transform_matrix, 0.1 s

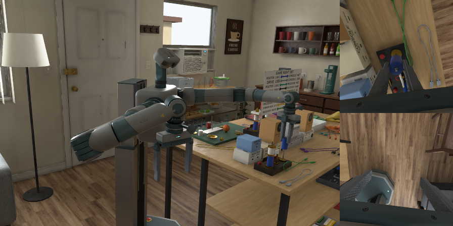R 285 -545 233, 0 0 -100, -63 -78 0, 128. L 764 238 165, 0 1 -100, 73 -68 -1, 33. Base. Camera 535 -1494 712, -26 93 -24, 96 28 3
right matrix: 0.777 -0.629 0.001 0.285 -0.629 -0.777 -0.004 -0.545 0.003 0.002 -1.000 0.233; gripper: 0.128
left matrix: 0.681 0.732 -0.002 0.764 0.732 -0.681 0.006 0.238 0.003 -0.006 -1.000 0.165; gripper: 0.033
base: 0.000 0.000 0.000

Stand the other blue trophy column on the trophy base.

right matrix: 0.777 -0.629 0.001 0.285 -0.629 -0.777 -0.006 -0.545 0.004 0.004 -1.000 0.233
left matrix: 0.681 0.733 0.001 0.764 0.733 -0.681 0.004 0.238 0.004 -0.003 -1.000 0.115; gripper: 0.023
